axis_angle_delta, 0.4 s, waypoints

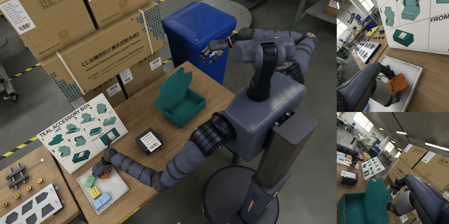R 469 -141 1181, 28 41 -87, 50 71 50, 25, tips 15 27 124, 24 67 125, 6 67 125, -10 40 66, -22 39 60. L 502 628 819, 0 0 -100, -47 -88 0, 40, tips 15 -18 124, 23 -73 125, 6 -73 125, -10 -40 58, -21 -40 53. Base. Camera -263 525 2047, 55 -28 -79, -60 -79 -14

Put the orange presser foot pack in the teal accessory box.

right position: 0.0 0.0 0.0; gripper: 2.6; thumb: 0.0 0.0 0.1; ring: 0.0 0.0 0.0; little: 0.0 0.0 0.0
left position: 0.0 -0.5 4.9; rotation: 0.02 0.00 -1.00 1.0; gripper: 2.5; thumb: 0.1 -1.2 -0.2; index: -0.1 0.6 -0.1; middle: 0.0 0.7 -0.2; ring: -0.1 -0.1 -0.1; little: 0.0 -0.1 -0.1
base: 0.0 0.0 0.0
